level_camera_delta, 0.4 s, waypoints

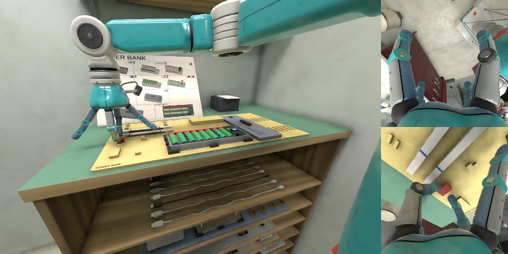R -192 143 322, 1 100 0, 30 0 -95, 22, tips 0 -18 123, 94 0 111, 0 18 123, -92 0 112. L -421 -257 -52, 0 100 0, 75 0 66, 126, tips 0 73 123, 73 0 123, 0 -73 123, -73 0 123. Base. Head -41 21. Camera 174, 0 35 94, 100 0 0

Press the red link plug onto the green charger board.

R500500500501501500490t500505500i504500496m500495500r496500497 L500500499 B500500500 E496501
